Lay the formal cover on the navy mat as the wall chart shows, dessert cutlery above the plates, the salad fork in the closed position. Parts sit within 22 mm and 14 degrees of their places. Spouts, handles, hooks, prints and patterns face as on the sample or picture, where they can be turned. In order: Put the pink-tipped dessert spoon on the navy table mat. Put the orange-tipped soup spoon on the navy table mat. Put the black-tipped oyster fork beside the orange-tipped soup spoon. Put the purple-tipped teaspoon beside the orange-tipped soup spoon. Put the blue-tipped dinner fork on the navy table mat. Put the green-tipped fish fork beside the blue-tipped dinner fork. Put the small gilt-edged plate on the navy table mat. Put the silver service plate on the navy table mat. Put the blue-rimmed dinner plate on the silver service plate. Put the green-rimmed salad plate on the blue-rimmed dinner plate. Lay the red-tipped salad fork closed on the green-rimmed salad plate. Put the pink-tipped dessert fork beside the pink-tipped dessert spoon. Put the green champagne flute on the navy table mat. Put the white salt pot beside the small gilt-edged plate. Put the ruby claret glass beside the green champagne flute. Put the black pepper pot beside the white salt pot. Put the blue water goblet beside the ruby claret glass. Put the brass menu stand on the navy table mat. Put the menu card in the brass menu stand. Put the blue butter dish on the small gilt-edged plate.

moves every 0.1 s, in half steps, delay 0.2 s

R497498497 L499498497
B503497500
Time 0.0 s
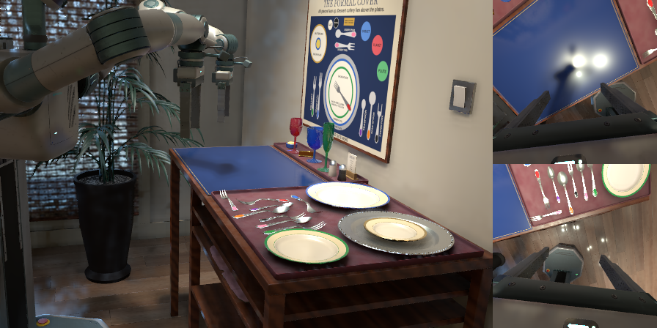C515 R466573588500600500492500400128e438509507 L482586720500600500492500400128e409495759

B509491499
B519481499
B528472498
R505504491 B536464498
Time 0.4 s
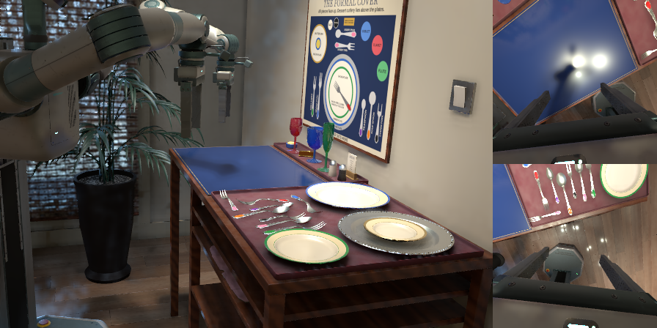C515 R468572584500600499491499400128e441509503 L485586717500600499491499400128e413495754

L500498494 B541459497
B544456498
B544456498
B543457498
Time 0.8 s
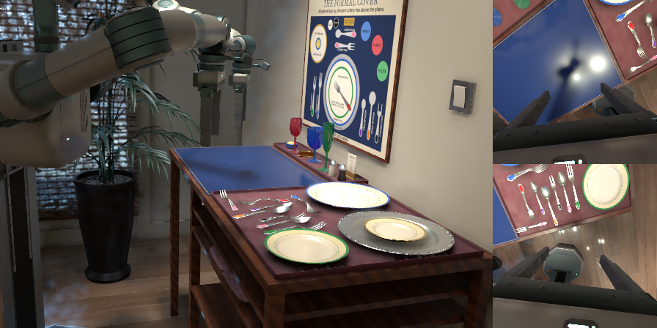C515 R485573563500600500491500400128e455509484 L502586696500600500491500400128e429495735

B540460497
B534465497
B527473498
B518482499
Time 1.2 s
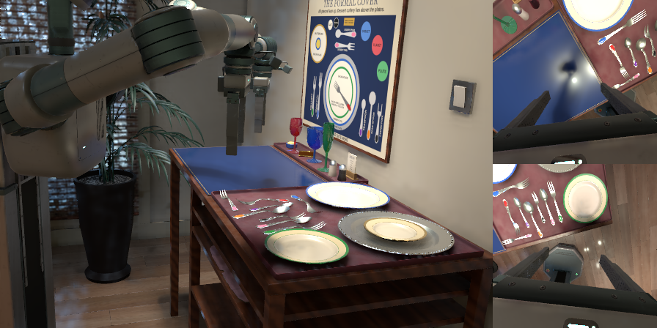C515 R500573544500600500490500401128e470509465 L518586676500600500490500401128e445495716

B509491499
hold
hold
hold
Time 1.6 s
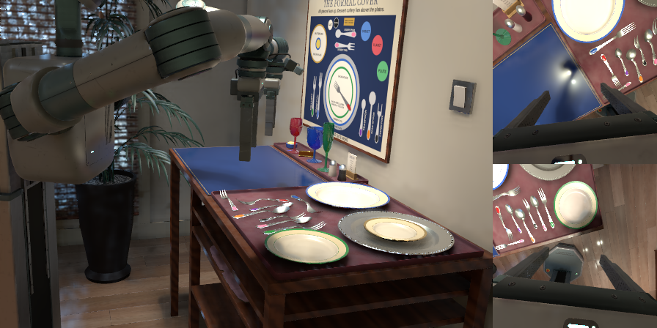C515 R504573538500600500490500401128e474509459 L523586670500600500490500401128e450495711

hold
hold
hold
hold
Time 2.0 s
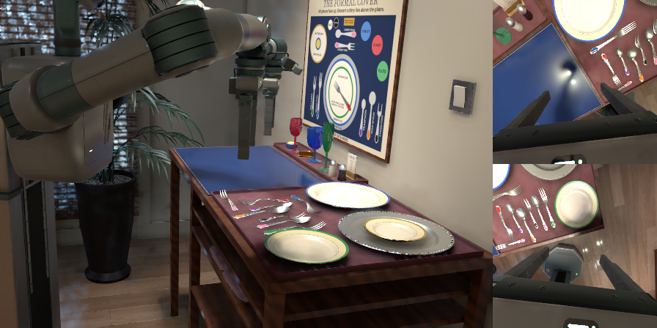C515 R504573539500600500490500401128e474509459 L523586671500600500490500401128e450495711

hold
hold
hold
hold
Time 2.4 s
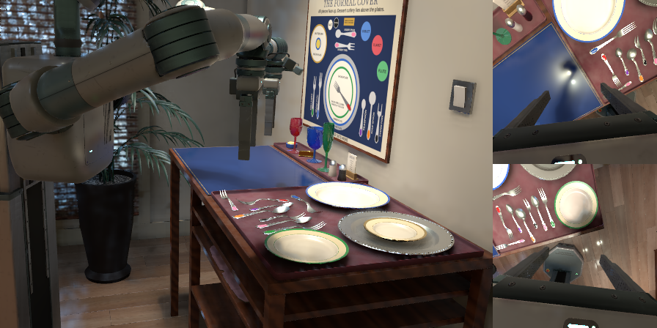C515 R504573539500600500490500401128e474509459 L522586671500600500490500401128e450495711

hold
L496496499
L496496501500498500500
L493494502498498499500
L493492504496496499500
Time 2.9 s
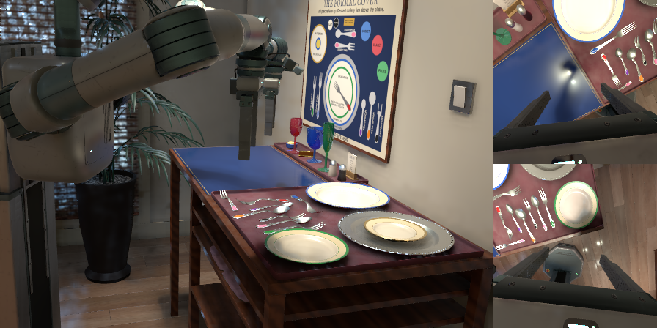C515 R504573539500600500490500401128e474509459 L523586671500600500490500401128e450495711

L490488505496494499500
L487486509496492499500e485498508
L485484510494490498500e481498509
L484484512492488498500e476498512
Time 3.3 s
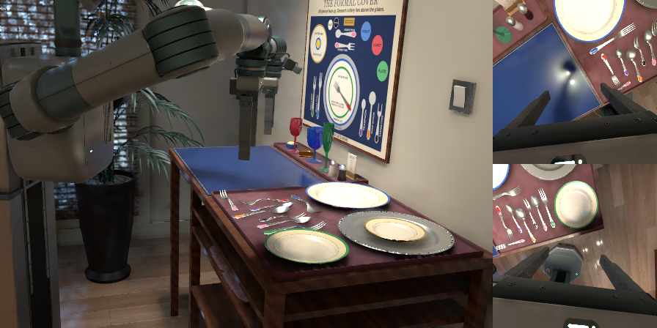C515 R504573539500600500490500401128e474509459 L522585672500600498492498400128e448496712

L482482511490488499500e472504517
L480480513490486499500e470506518
L477480514488484499500e467508521
L476480512488484499500e462508522
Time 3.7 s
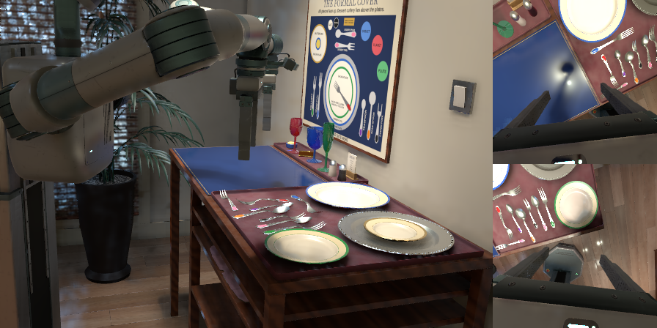C515 R504573539500600500490500401128e474509459 L519582674501600494498494400128e443496715

L474480511486482498500e459512525
L472480509484482497500e459516525
L471480508482482499500e454520528
L469480505479482500500e454524528
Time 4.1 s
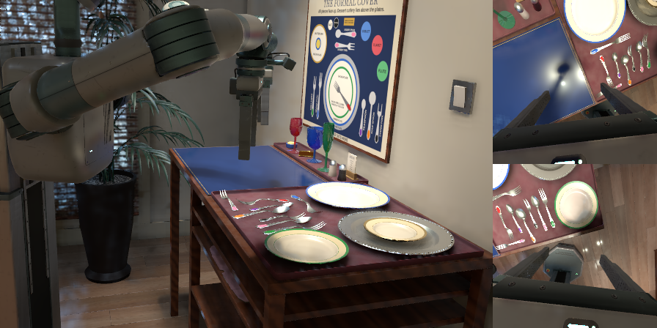C515 R504573539500600500490500401128e474509459 L516580676503599487507486401128e435498720

L470478502477482500500e454528528
L470480497475482499500e454532528
L469480493475482499500e454536530
L470482489473482500500e456540529
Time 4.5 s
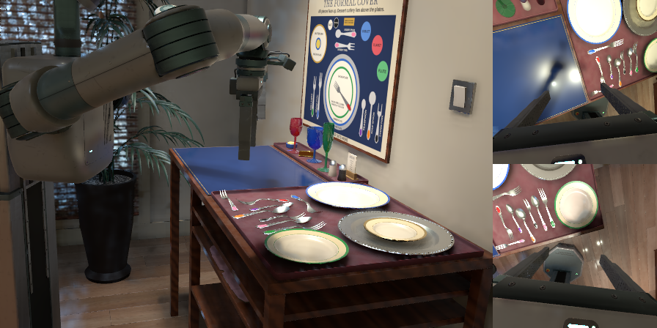C515 R504573539500600500490500401128e474509459 L512577677506597476517475405128e427502725

L471480485471484500500e460546528
L471482479470486502500e463548527
L472480473468486501500e465556527
L474480467468488503500e472558525
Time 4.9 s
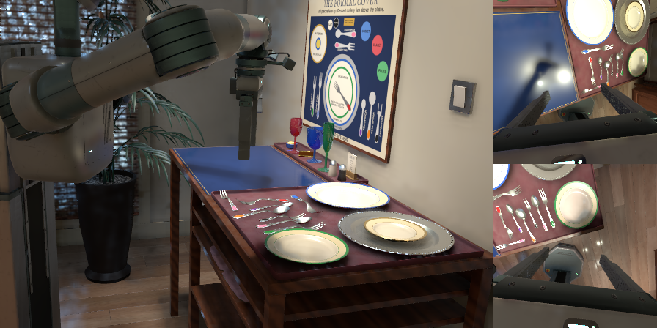C515 R504573539500600500490500401128e474509459 L507574676510592462526461412128e419510730

L475480464465490504500
L478482460465492504500
L481484459465492504500e490574520
L485490458465492506500e494582519
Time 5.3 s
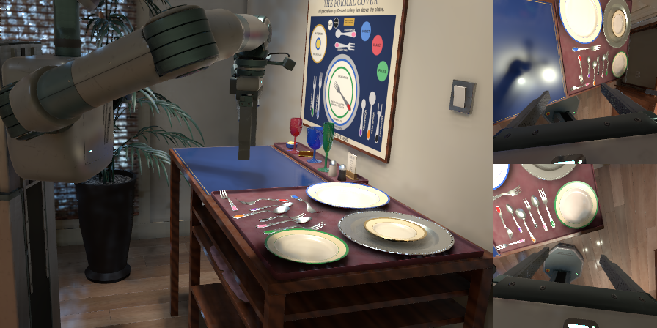C515 R504573539500600500490500401128e474509459 L504571671511584447532446422128e414520734

L492496458467494507500e508592517
L498506456470496510500e523602513
L507520454474496511500e539608509
L516532453477498514500
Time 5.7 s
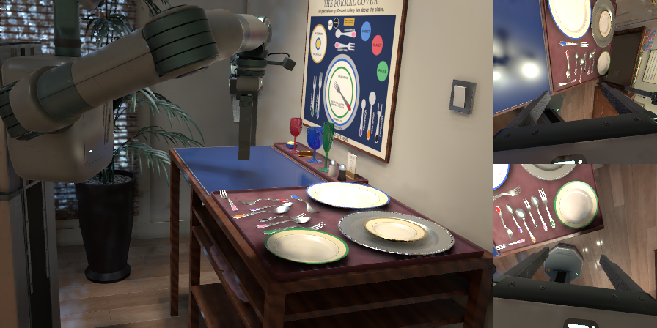C515 R504573539500600500490500401128e474509459 L502570665512573432537434435128e414532736

L526544447481498515500e566616495
L534554441487500517500e584610485
L541560431490502518500e593608475
L545560419496504520500e606596465
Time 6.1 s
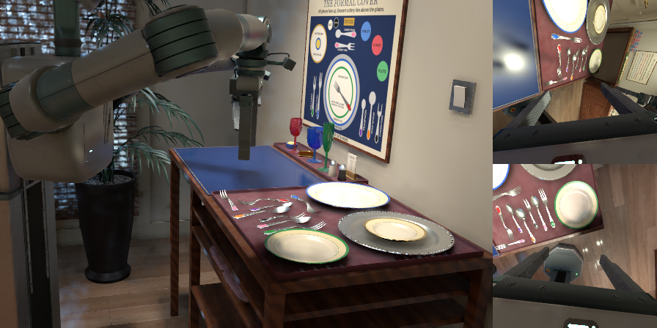C515 R504573539500600500490500401128e474509459 L505575658507564424544429445128e422549736

L548558410501506519500e618586454
L548554400505508518500e625570445
L548548393508510515500e627554437
L546542386513510514500e629538430
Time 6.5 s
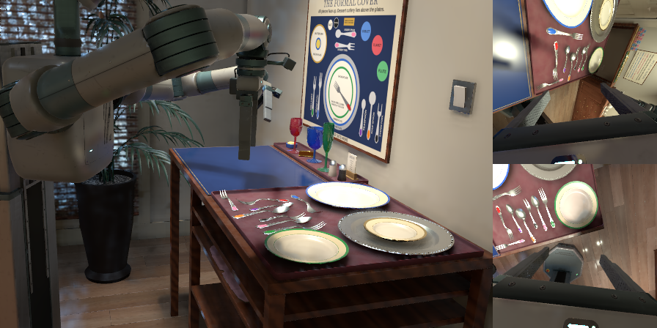C515 R504573539500600500490500401128e474509459 L512584647500562422549432446128e435561732

L543534383517512511500e629522423
L539528382521512508500e629506417
L535520383523512507500e624492413
L529512388526512504500e618478410
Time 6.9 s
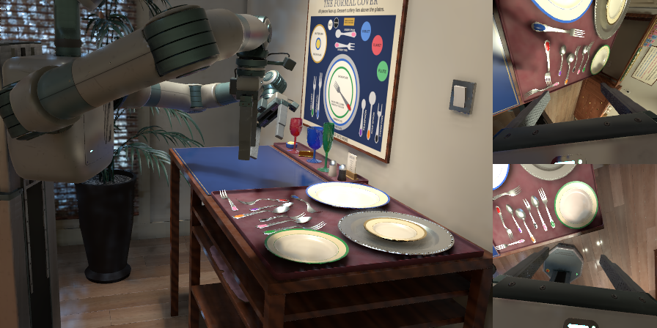C515 R504573539500600500490500401128e474509459 L520592628488567427552441438128e460568719

L523506392529512500500e610466409
L520498397530512498500e602456409
L516494405531512495500e594446409
L511488414531512495500e585442408
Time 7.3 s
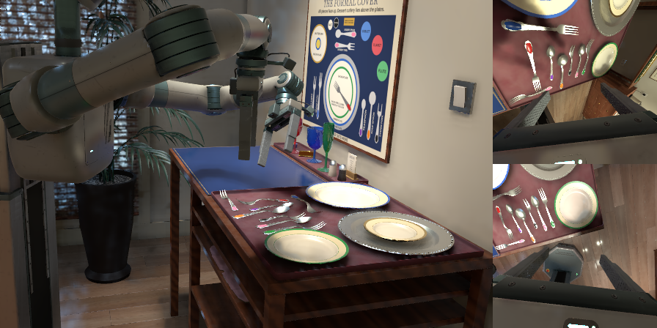C515 R504573539500600500490500401128e474509459 L525595610482576438548452427128e478564705

L509484421532512491500e577434410
Re502504501 L506482431532510491500e565430415
L504480438531510488500e557426421
L501478446531508488500e548426422
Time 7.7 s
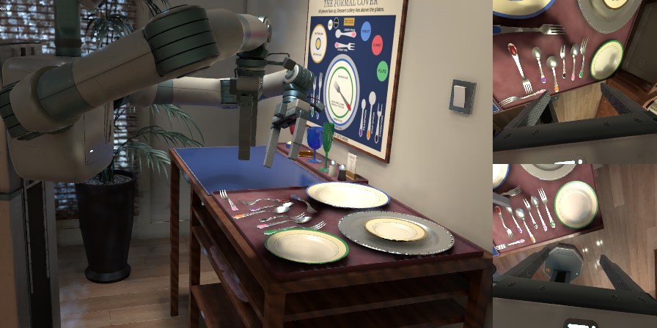C515 R504573538500600500490500401128e474509459 L528594597480586453542464416128e490554691

L501478454529508488500e541426425
L501478461529506488500e534426429
L501478467527506487500e525428436
L502474471525504486500e520430439
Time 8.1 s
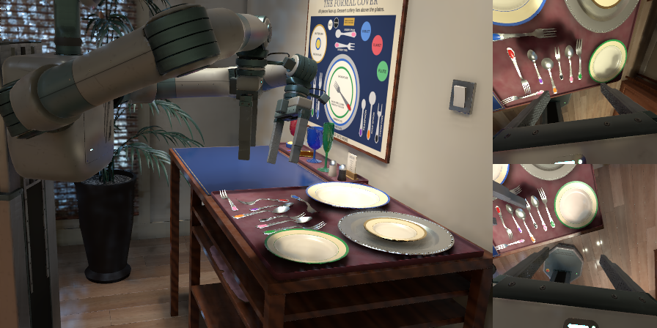C515 R504573538500600500490500401128e474509459 L528591588484594469536476410128e497542680

L502476478525504486500e518438441
L503476482522502488500e515444444
L504478487520502487500e511448449
L503480488518500489500e507450456
